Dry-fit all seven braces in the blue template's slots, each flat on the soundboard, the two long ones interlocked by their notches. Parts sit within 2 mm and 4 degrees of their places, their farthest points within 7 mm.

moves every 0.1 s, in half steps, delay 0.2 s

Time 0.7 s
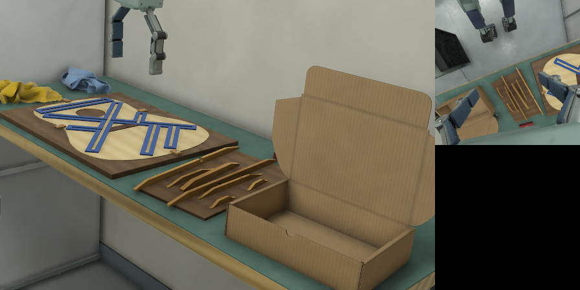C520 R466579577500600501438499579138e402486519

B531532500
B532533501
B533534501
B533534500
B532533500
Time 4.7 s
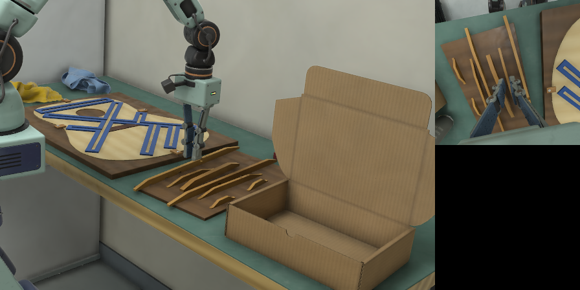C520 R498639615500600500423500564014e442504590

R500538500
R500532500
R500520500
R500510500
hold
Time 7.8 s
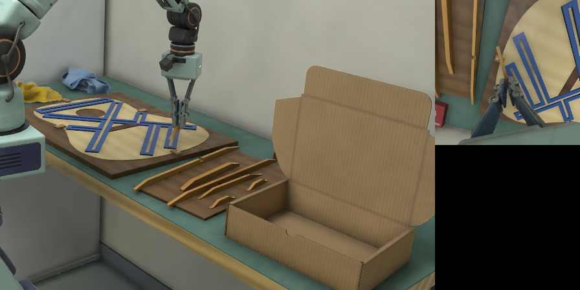C520 R486636666501600501402501518006e439514611

R492522539502486499500
R496518520
R498514507
hold
R500502500
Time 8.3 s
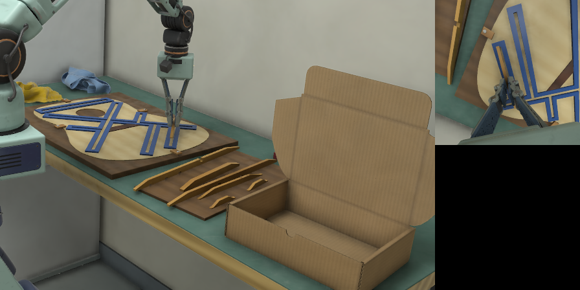C520 R482641680502600501400502501006e440522619

hold
hold
R500504500
R500508500
R500512500
R500516500
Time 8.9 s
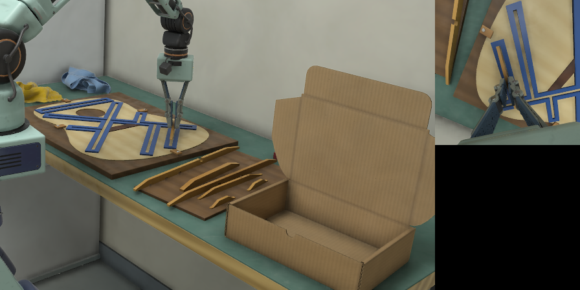C520 R482642681502600502400502501006e440523619

R500518500
R500516500
R500510500
R500510500
hold
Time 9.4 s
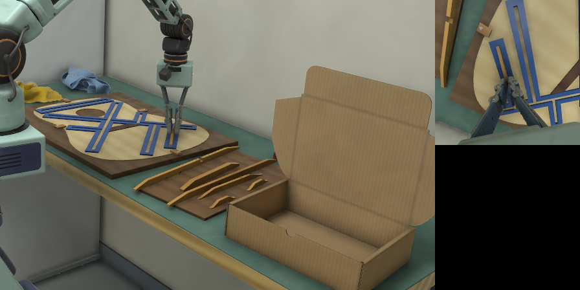C520 R482646681502600502400502502006e441525620

hold
hold
R502502499500500500511
hold
hold
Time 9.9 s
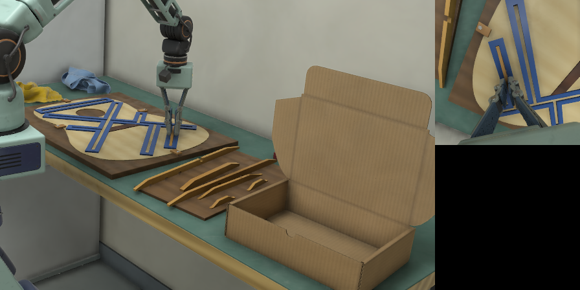C520 R482647681502600502400502501006e441525620

hold
R498498501
R498490501
R500478500e490490498
R503466495500502500500e489482494
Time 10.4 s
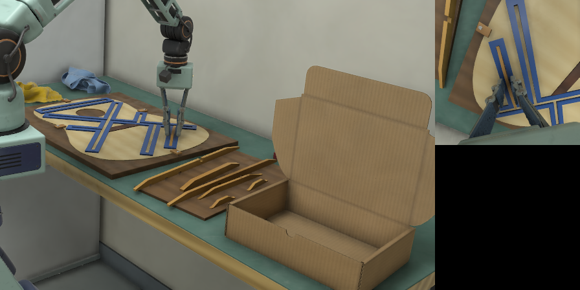C520 R482647681502600501400502501017e441525620

R505460488500504500500
R512464468498510501500
R522474449498516501507
R533486429501520502500
R539496416501524502500
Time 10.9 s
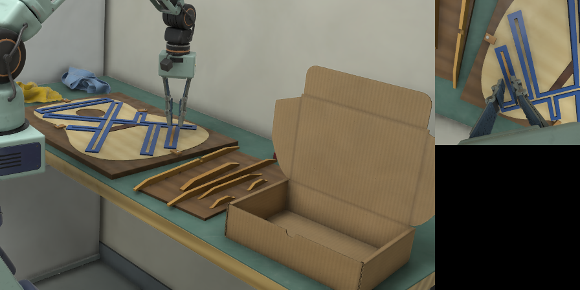C520 R484638676502600501400502507017e439520617

R543500407498526501500
R544500401498526501500
R542500402500524503500
R544500401498526501500
R544500404498526501500
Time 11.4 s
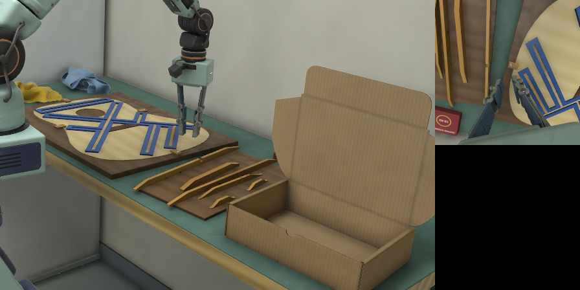C520 R495637651501600501405501530024e442513606

R544500404500524500500
R540506412500524500500
R535514422498524501500
R527518442498518501500
R517520462500512500500
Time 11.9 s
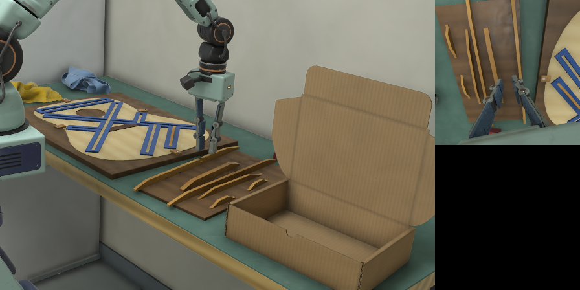C520 R507638626501600501414500551024e447509595

R507518481500506500500
R502514493
hold
R501502502
hold
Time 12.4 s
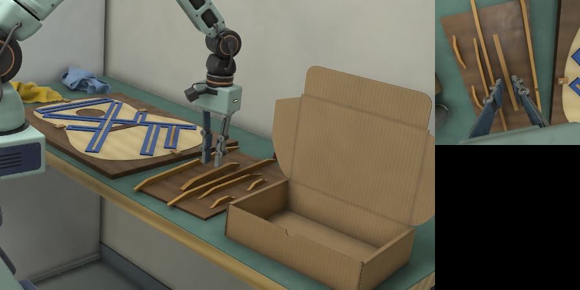C520 R510642618500600501419499558024e452511592

R500500500
hold
R500506500
R500514500
R500522500
R500524500
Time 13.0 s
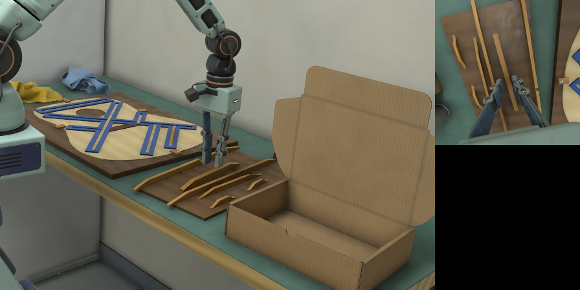C520 R510643618500600501418500558024e452512593

R500522500
R500518500
R500512500
R500506500
hold
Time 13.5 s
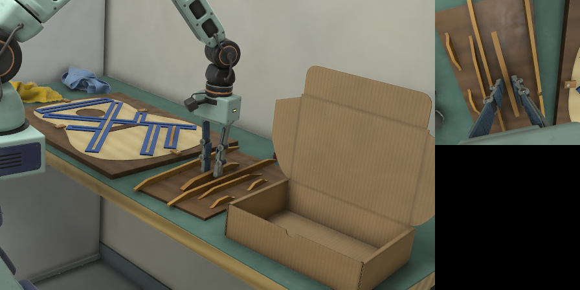C520 R510649618500600501419499558024e454515594

hold
R500500500500500500476
hold
hold
hold
hold
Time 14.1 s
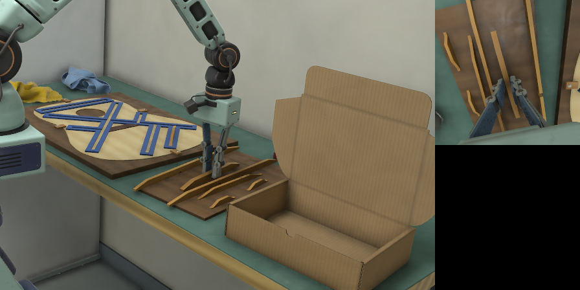C520 R510650618500600501419499558016e455515594

hold
hold
hold
R500488500
R498476501
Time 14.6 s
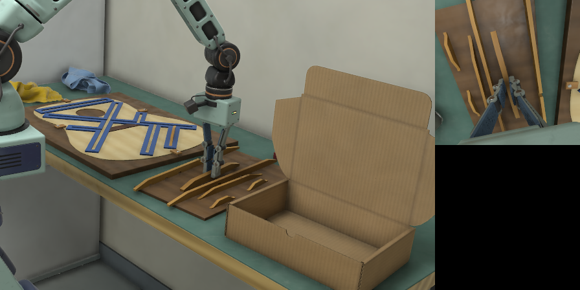C520 R510650618500600501419499558011e455515594

R495462504
R491454511500502500500
R477452525
R462460541500502500500
R445474558498502501500
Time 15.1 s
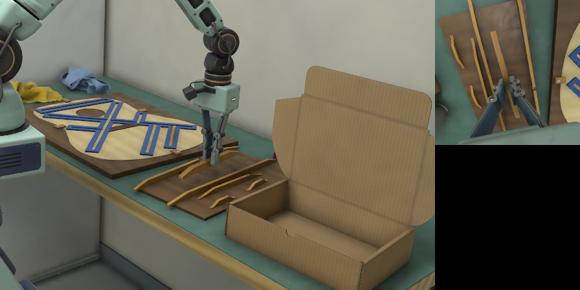C520 R508641620500600501419500559011e451511593

R434490570498504501500
R428498579500504500500
R426500580500504500500
R426500580
R426500580501502502500e459502538
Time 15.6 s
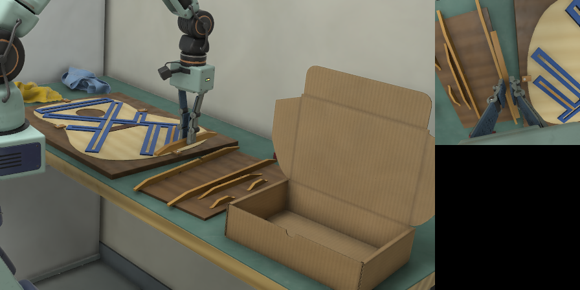C520 R491636638500600501421500561011e440506599

R426500580501504502500
R426500580
R425500581500504500500
R425500581
R423500582501502502500
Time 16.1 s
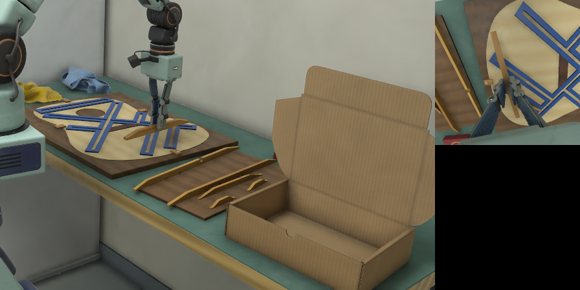C520 R471636660500600500423500563011e429507609

R425500581501504502500
R426500580
R425500581502502499500
R426500580502504499500
R423500582
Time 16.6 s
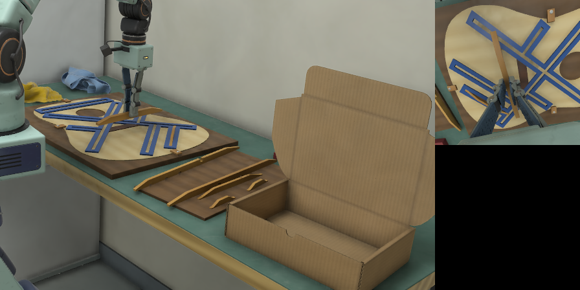C520 R450636683499600500425499566011e419512620

R423500582501502502500
R423500582501504502500
R425500581
R426500580502504499500
R425500581
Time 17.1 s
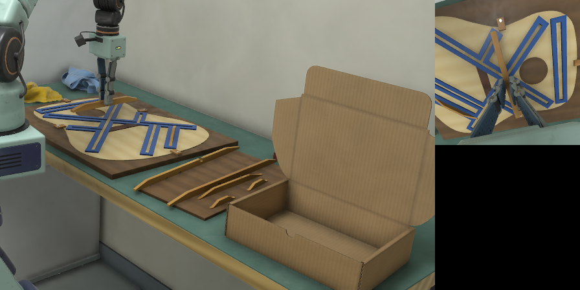C520 R429636705499600500427499568011e409521631

R425504581501502502500
R432510575501504502500
R440516565
R457520548503502500500
R472522532
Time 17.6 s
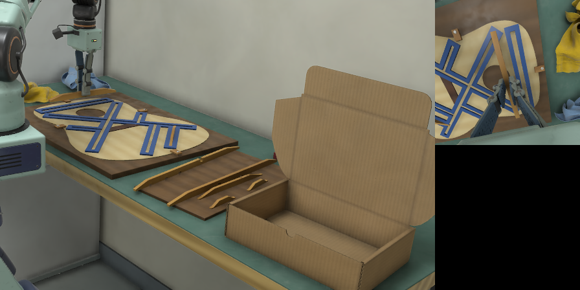C520 R409637726499600499429500571011e401539642

R486520517
R495514507
hold
R500502500
hold
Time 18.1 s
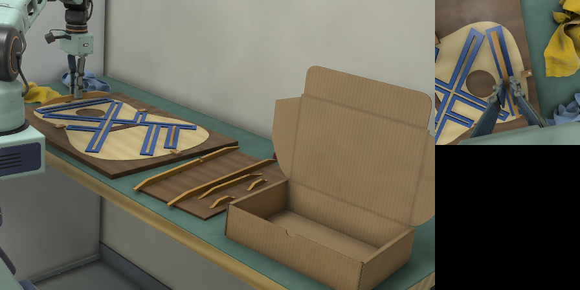C520 R404642732499600500430499571011e398551647

hold
R500502500
R502506499
R500512500
R500516500
R500518500
R500514500
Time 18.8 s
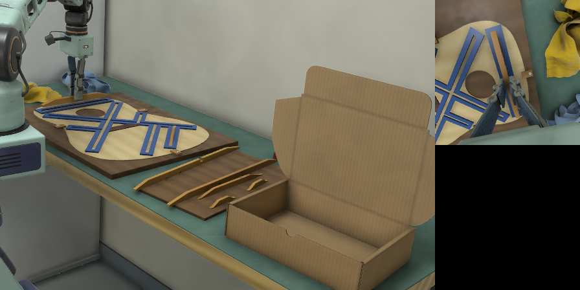C520 R404644732499600501430499571011e398552647

R500510500
R500506500
R500504500
hold
hold
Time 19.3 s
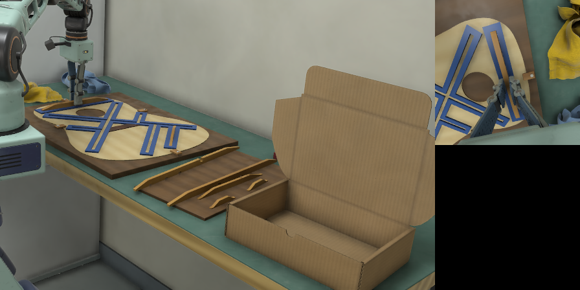C520 R404647732499600501430499571011e398554647

R500502500500500500510
R500502500500500500508
hold
hold
R500494500
R500484500
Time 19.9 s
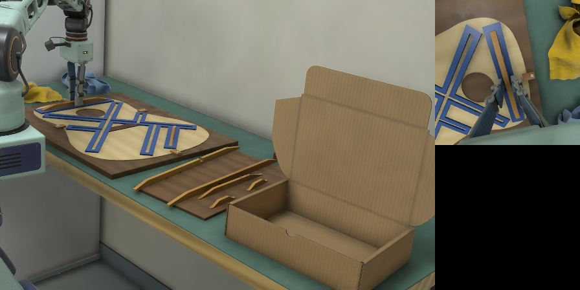C520 R404647732499600501430499571019e398554647

R503472497
R505462493
R516460481
R528468465
R541478446
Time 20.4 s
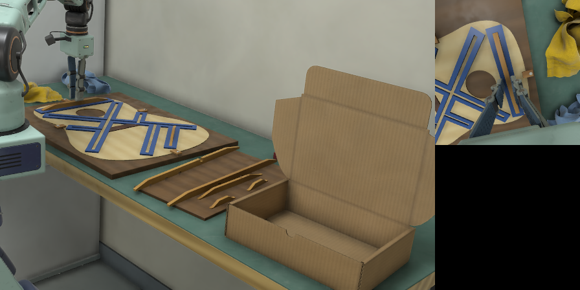C520 R404642732499600501430499571019e398550646

R552490431
R560496419499498498500
R566500414
R564500415498498501500e521444460
R564502415498498501500e524450461
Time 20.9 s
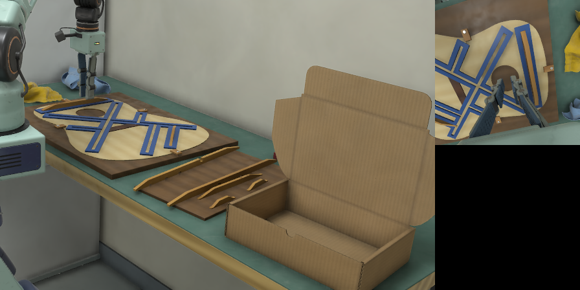C520 R414637718499600501429499571019e403529637

R564502412497498500500
R566500411497498500500
R564500415
R566500414499498498500
R564500415
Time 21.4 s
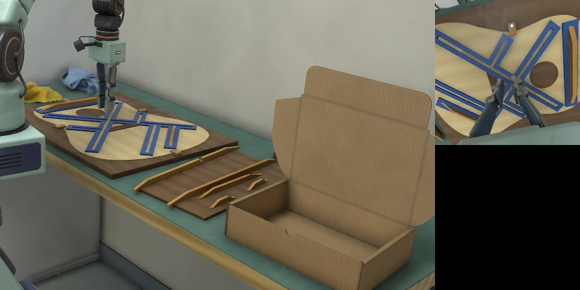C520 R434637692499600501428499569019e410515625

R564500415498498501500
R564500415
R566500414
R563500414499498498500
R564500415
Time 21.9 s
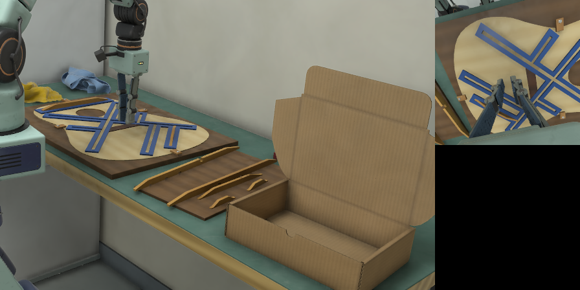C520 R452637669499600501427498568019e419506614

R566500414
R564500415500498500500
R564500415
R565498417497498500500
R563500417497498500500
